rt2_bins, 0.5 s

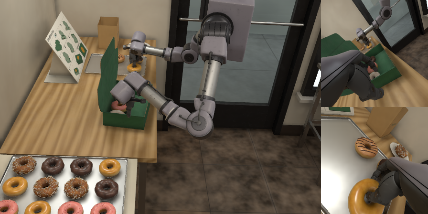R 522 -387 864, -6 12 -99, 42 -90 -14, 17, tips 15 24 125, 22 69 126, 5 44 71, -11 40 63, -27 38 57. L 360 261 1004, 3 -17 -98, -16 97 -17, 30, tips 15 -16 124, 23 -77 126, 5 -44 74, -11 -40 66, -27 -37 60. Base. Camera 8 1511 1922, 14 -81 -57, -98 -21 5

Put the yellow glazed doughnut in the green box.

0 128 128 137 128 128 128 251 128 128 128 128 128 128 128 128 126 128 129 125 128 129 125 128 128 128 128 128 128 177 128 128 128 128 128 128 128 128 128 128 128 128 128 128 128 128 128 128
